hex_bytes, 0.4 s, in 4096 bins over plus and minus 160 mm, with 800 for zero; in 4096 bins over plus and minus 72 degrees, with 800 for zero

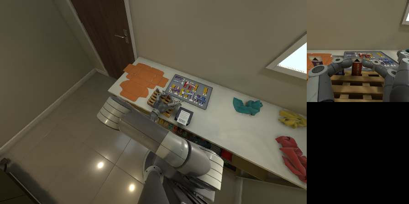R 132 715 470, 60 1 80, 80 0 -60, 24, tips 0 -27 158, 30 114 165, 0 21 160, -30 113 166. Base. Camera 1659, 0 87 50, 100 0 0

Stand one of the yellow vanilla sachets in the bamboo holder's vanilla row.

99395F8E87B27957E4C498007DD8018008697B18008448008008667B4800800800
